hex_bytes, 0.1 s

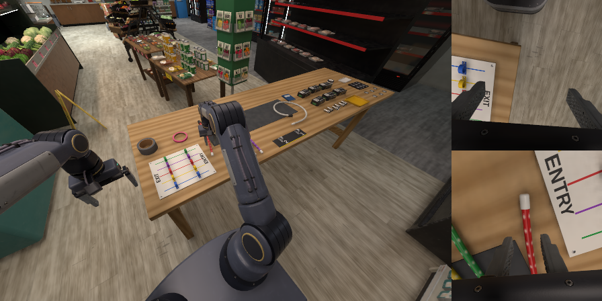R -89 618 630, 0 100 0, -97 0 -24, 36. L -366 464 237, 0 100 0, -81 0 -59, 110. Camera 1477, 0 74 68, 100 0 0

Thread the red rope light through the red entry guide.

80080084E800800800AB6800800800800800800000
